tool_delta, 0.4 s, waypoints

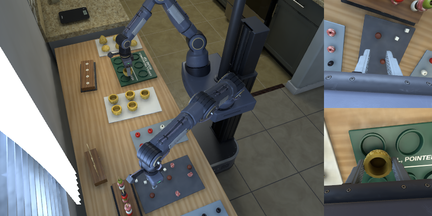R -218 1122 1204, 0 100 0, -35 0 94, 56. L -45 1024 439, 0 100 0, -53 0 85, 33. Base. Camera 1191, 0 78 63, 100 0 0

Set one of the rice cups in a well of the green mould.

R523490493500500500499 L500500500 B500500500
